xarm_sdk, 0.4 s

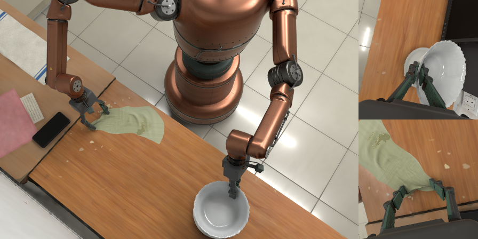R 426 -593 770, 19 21 -96, 71 -71 -2, 84. L 852 -83 867, 48 -3 -88, 63 -68 37, 6. Camera 1066 -331 2257, -36 6 -93, 15 99 0
right.set_servo_cartesian([426.1, -593.2, 770.3, -179.1, -16.4, 44.8])
right.set_gripper_position(519)
left.set_servo_cartesian([851.8, -82.7, 867.1, 157.0, -17.9, 50.0])
left.set_gripper_position(39)

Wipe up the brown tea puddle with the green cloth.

right.set_servo_cartesian([462.0, -657.9, 767.7, -180.1, -16.2, 59.7])
right.set_gripper_position(511)
left.set_servo_cartesian([852.2, -83.4, 868.7, 156.2, -17.8, 50.3])
left.set_gripper_position(2)
